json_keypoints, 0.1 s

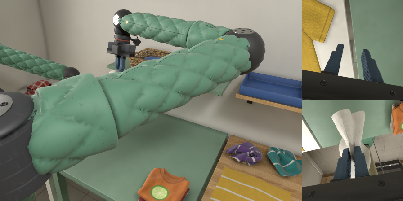R 683 10 1220, -22 0 -98, 0 -100 0, 9. L 694 291 941, 14 0 -99, -34 -94 -5, 34. Base. Camera -31 -546 1558, 77 43 -46, 50 -87 3
{"right": {"points": [709.6, 10.9, 1337.5, 683.5, 24.7, 1220.3, 683.4, -3.9, 1220.4]}, "left": {"points": [676.5, 291.4, 1060.2, 684.2, 265.6, 940.2, 703.0, 316.5, 942.7]}, "base": [0.0, 0.0, 0.000]}

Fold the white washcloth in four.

{"right": {"points": [707.5, 8.2, 1295.6, 673.4, 20.9, 1180.6, 673.3, -4.4, 1180.6]}, "left": {"points": [676.5, 291.2, 1060.3, 684.2, 265.4, 940.3, 702.9, 316.4, 942.8]}, "base": [0.0, -0.1, 0.000]}
